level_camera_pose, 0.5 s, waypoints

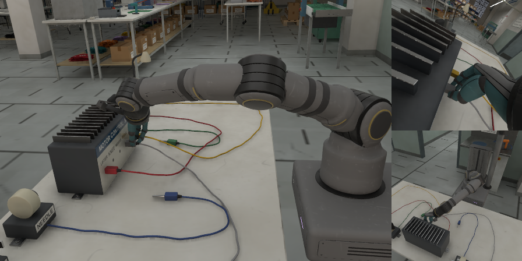R -191 417 894, -30 95 10, 32 0 95, 10, tips 11 27 104, 17 50 106, 3 48 105. Base. Camera 477, -2 40 92, 100 4 0
R452604473470595510532500595010t500500500i500500500m500500500 B500500500

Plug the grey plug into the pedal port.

R453604474470595510532500595018t500495500i501504500m501504500
